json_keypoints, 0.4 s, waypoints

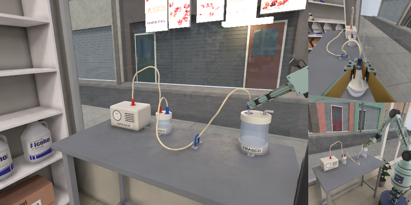R 163 -728 218, 79 -22 -58, -27 -96 0, 16. Base. Camera 136 188 435, 49 -84 -24, -87 -50 -3
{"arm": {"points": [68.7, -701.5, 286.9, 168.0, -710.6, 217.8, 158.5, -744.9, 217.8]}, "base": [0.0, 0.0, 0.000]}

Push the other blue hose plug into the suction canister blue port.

{"arm": {"points": [69.7, -701.3, 275.4, 166.6, -717.9, 205.9, 161.3, -737.2, 205.9]}, "base": [-0.5, 0.0, 0.000]}
